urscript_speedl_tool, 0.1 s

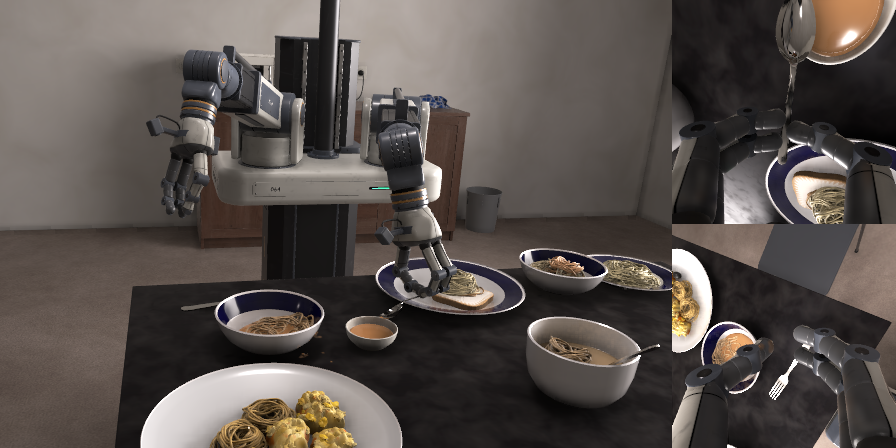R -241 292 1025, -8 89 -46, -65 30 70, 19, tips 0 -19 145, 12 17 147, -12 17 146. L 170 409 970, 23 95 -20, -58 30 75, 1, tips 0 11 129, 12 -7 130, -12 -8 130. Camera 483, 2 29 96, 100 -5 0

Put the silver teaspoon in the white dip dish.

speedl(in_tool([0.000, 0.000, 0.000, 0.00, 0.00, 0.00]), a=5) # right
rq_move(217) # right
set_thumb([0.000, 0.000, 0.000]) # right
set_index([0.000, 0.000, 0.000]) # right
set_middle([0.000, 0.000, 0.000]) # right
speedl(in_tool([0.057, 0.041, 0.000, 0.12, -0.11, 0.35]), a=5) # left
rq_move(254) # left
set_thumb([0.000, 0.000, 0.000]) # left
set_index([0.000, 0.000, 0.000]) # left
set_middle([0.000, 0.000, 0.000]) # left
